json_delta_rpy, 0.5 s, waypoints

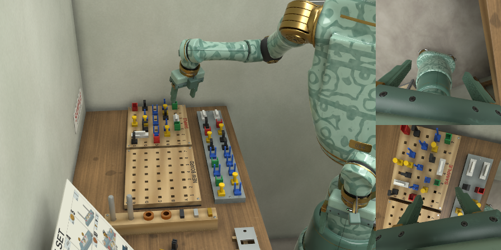R 33 -639 973, -15 -28 -95, -89 45 0, 70. L 346 42 900, 0 0 -100, 0 -100 0, 110. Base. Camera 1315 165 1774, -73 -45 -52, -52 85 0

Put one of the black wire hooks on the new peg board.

{"right": {"position": {"x": -78.8, "y": 53.1, "z": -92.6}, "rotation": {"roll": 16.4, "pitch": -8.4, "yaw": -27.5}, "grip": 0.31}, "left": {"position": {"x": -0.1, "y": 0.0, "z": -0.3}}, "base": {"forward": 0.0, "left": 0.1, "turn_left": 0.0}}
